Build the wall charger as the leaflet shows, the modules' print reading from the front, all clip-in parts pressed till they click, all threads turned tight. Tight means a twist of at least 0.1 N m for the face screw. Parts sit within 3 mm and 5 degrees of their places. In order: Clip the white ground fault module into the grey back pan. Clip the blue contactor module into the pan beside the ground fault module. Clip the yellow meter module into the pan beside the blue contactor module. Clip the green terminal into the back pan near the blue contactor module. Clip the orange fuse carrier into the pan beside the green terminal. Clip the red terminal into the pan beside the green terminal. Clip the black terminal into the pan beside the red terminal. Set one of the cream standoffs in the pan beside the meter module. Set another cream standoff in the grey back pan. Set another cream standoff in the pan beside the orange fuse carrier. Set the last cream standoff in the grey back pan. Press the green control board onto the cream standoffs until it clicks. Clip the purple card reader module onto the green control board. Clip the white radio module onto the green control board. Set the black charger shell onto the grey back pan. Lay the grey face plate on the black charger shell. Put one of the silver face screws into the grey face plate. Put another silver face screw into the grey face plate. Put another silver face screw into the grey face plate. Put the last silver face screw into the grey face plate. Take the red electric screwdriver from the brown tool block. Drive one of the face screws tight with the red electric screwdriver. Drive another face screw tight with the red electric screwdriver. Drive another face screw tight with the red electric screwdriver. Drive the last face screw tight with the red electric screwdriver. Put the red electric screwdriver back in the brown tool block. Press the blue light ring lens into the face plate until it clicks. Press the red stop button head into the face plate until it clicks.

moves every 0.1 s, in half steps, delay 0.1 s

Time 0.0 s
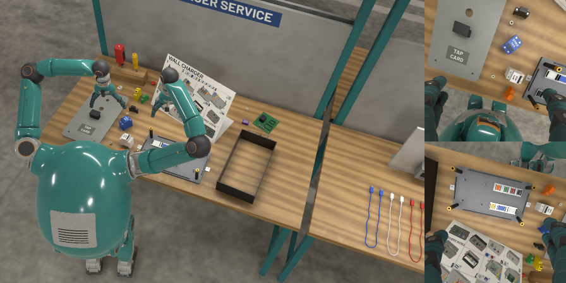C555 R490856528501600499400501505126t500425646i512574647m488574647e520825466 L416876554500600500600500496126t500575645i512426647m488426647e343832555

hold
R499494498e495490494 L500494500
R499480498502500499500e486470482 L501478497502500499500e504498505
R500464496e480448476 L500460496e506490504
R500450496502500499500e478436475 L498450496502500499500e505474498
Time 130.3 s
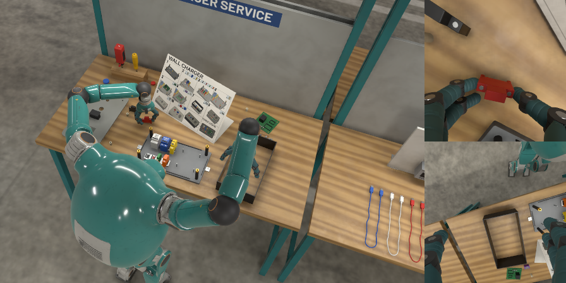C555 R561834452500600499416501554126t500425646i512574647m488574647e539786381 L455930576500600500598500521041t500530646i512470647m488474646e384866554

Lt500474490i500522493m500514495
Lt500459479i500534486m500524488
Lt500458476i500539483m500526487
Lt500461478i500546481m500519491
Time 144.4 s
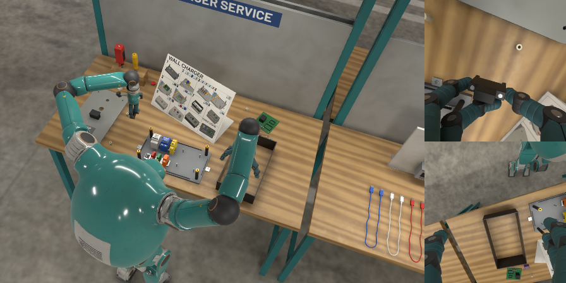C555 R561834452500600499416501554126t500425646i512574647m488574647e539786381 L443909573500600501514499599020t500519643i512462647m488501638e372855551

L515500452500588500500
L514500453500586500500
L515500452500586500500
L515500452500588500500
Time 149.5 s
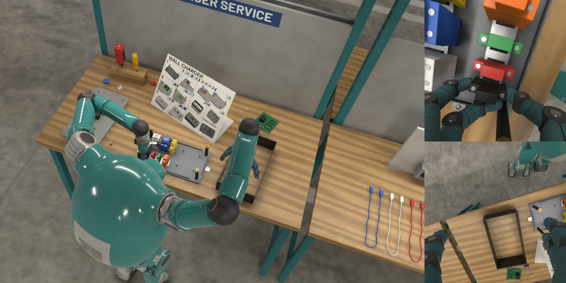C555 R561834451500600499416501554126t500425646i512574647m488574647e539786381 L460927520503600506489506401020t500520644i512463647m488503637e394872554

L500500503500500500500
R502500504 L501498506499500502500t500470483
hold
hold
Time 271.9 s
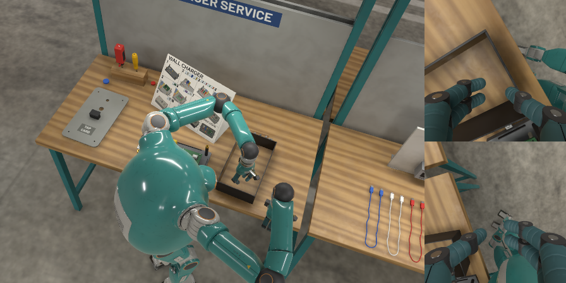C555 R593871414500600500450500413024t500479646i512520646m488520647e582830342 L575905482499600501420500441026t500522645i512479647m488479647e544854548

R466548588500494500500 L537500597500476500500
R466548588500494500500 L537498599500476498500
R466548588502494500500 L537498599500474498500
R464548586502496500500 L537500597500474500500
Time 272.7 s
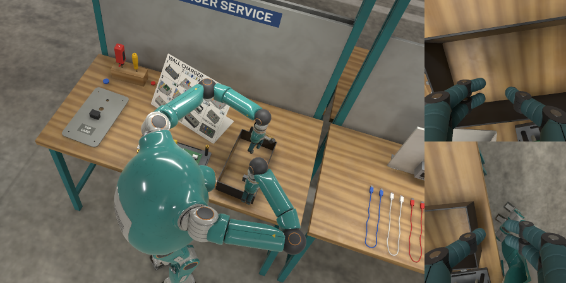C555 R577893452500600499458500409025t500478646i512521646m488521647e607846385 L591905526500600500447500415026t500522645i512479647m488479647e529853566

R466548584500496500500 L537500597502482500500
R471546574500496500500 L534506585502486498500
R478544559 L527512568500490498500
R486538531502498500500 L515520541500494498500
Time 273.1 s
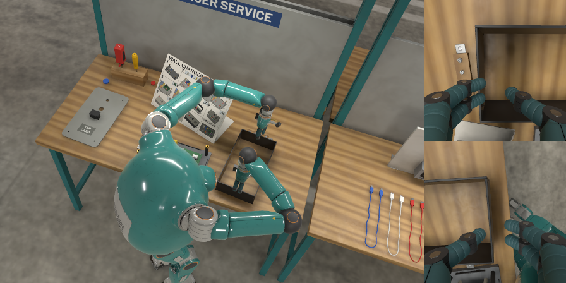C555 R570903470500600499461499408025t500478646i512521646m488521647e607854407 L598905547500600500459500409026t500522645i512479647m488479647e527852567

R495528510 L505522514
R500516500 L502514500
hold
hold
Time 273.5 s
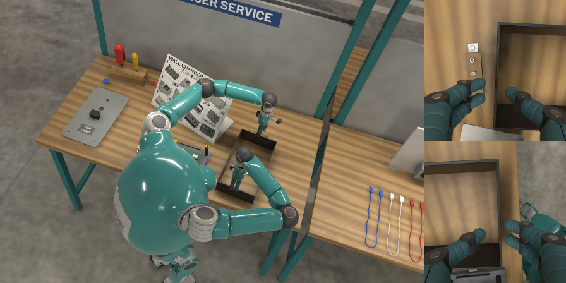C555 R568910475500600500462500408025t500478646i512521646m488521647e607858411 L600909552500600500461500408026t500522645i512479647m488479647e527854567

hold
R503508492 L498514498500498502500
R503518484 L496526498
R503532488 L496536498
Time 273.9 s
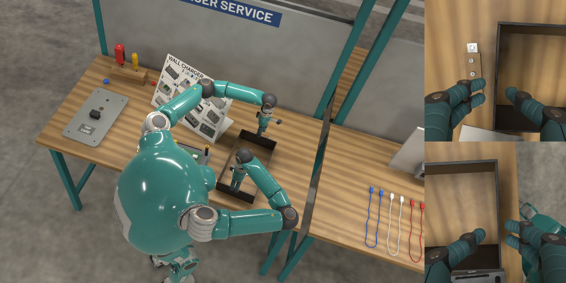C555 R568911473500600500462500408025t500478646i512521646m488521647e607858410 L600911552500600500462500408026t500522645i512479647m488479647e528854567

R500542496 L498540500
R498536500 L500534500
R500522500 L500522500
hold
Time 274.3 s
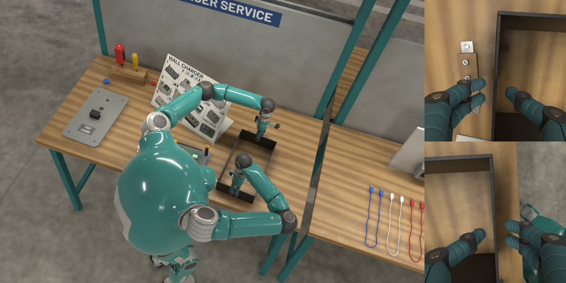C555 R568918472500600500462500408025t500478646i512521646m488521647e606863408 L600919552499600500462500408026t500522645i512479647m488479647e527858567

L500502500
R500500500
hold
Rt500504500i500496500m500496500 Lt500496500i500505500m500505500
Rt500505500m500495500 Lt500495500i500506500
Rt500505500i500495500m500495500 Lm500505500
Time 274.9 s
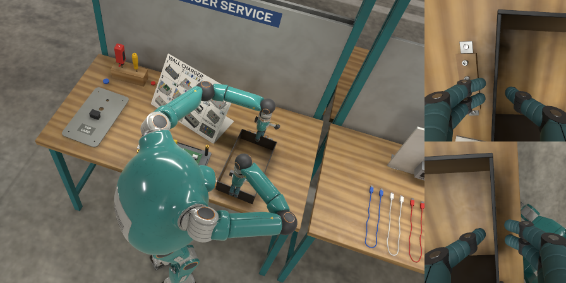C555 R568919472500600500462500408024t500479646i512520646m488520647e606864408 L600920552499600500462500408025t500522645i512480647m488480647e527859567

Rt500505500i500495500m500495500 Lt500495500i500506500m500505500
Rt500505500i500495500m500495500 Lt500495500i500506500m500505500
Rt500505500i500495500m500495500 Lt500495500i500506500m500505500
Rt500505500i500495500m500495500 Lt500495500i500506500m500506500
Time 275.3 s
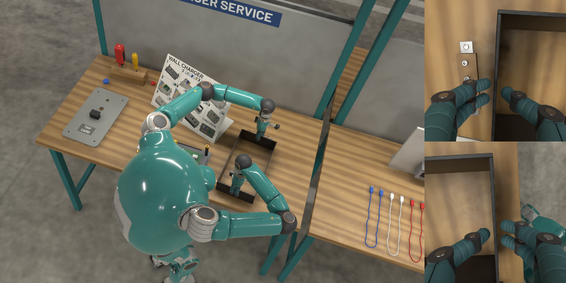C555 R568919472500600500462500408012t500485646i512514646m488514647e606864408 L600919552499600500462500408012t500516645i512487647m488486647e527859567

Rt500505500i500495500m500495500 Lt500495500i500506500m500506500
Rt500505500i500495500m500495500 Lt500495500i500506500m500506500
Rt500505500i500495500m500494500 Lt500495500i500501499m500506499
Rt500508496i500494497m500493497 Lt500493497i500508496m500507497
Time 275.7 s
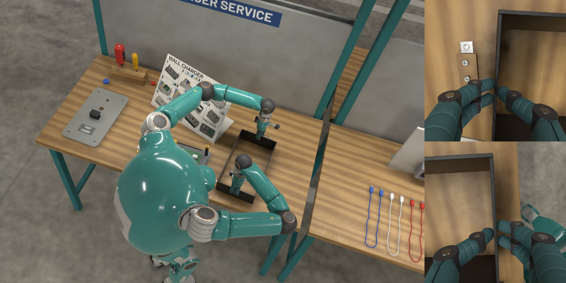C555 R568919472500600500462500408002t500490646i512510647m488509647e606864408 L600919552500600500462500408002t500510646i512492648m488491647e527859567

Rt500524485i500481490m500481489 L500502500t500477486i500521489m500519490
Rt500536472i500471481m500470480 Lt500464472i500532480m500530480
R500500500t500538468i500468479m500467478 Lt500462468i500534477m500533477
Rt500538469 Lt500462469i500534477m500533478
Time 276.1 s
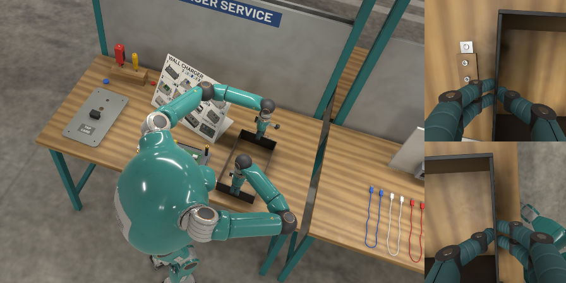C555 R569919472500600500462500408000t500493645i512507646m488507646e606864408 L600920552499600500462500408000t500508645i512493646m488493646e527859567

Ri500468480 Li500534478
R500496500m500467479 L498496500500498500500t500463470
R504480496500496500500 L494480502500496500500
R515460489502490500500 L486458499500490500500
R543440465502468500500 L455438489500468500500
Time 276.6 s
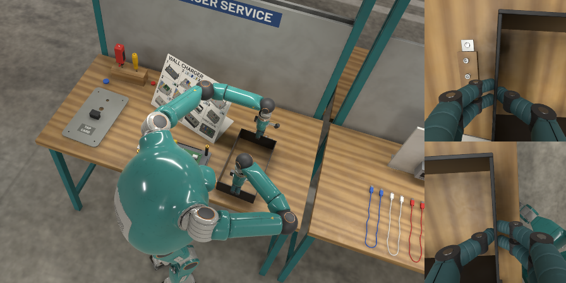C555 R569916472500600500464500407000t500493644i512507646m488507646e606863408 L599917552500600500464500407000t500507644i512493646m488493646e527858568

R572430441500446500500 L418430474498446502500
R593430434500434500500 L395432455498432502500
R598436439502428500500 L388440438498428502500
R594444450502432500500 L397446425498432502500
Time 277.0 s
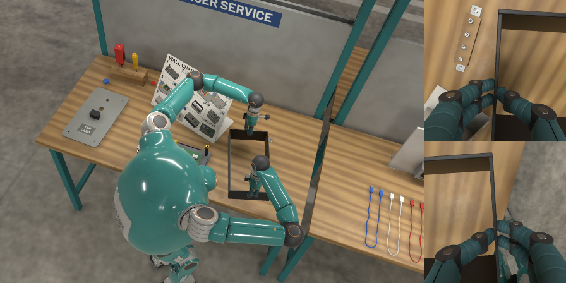C555 R586902460500600500504500400000t500494644i512507646m488508646e608852391 L581902545500600501506501400000t500507644i512493646m488493646e516851575

R579450459500440498500e488464447 L411450422498442502500
R552462472500460498500 L442460438498460502500
R527472482500478498500 L467474462498478502500
R513488489 L485490483
